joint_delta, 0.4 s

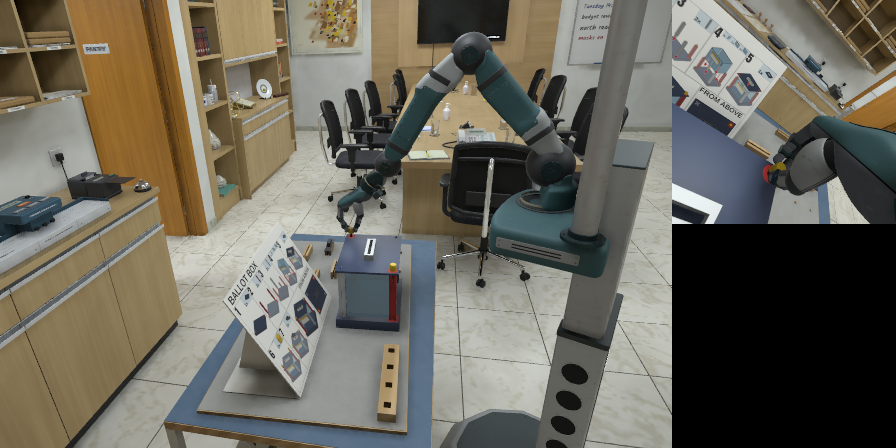R joints -17 32 118 -8 0, 567 167 229, 0 0 -100, 96 28 0, 10, tips 15 34 124, 21 58 125, 4 59 126. Torso joints 817. Base. Camera -161 1187 807, 56 -72 -41, -80 -59 -4

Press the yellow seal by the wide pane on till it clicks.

R499505501494500490t502520493i499487495m500491496 B500500500
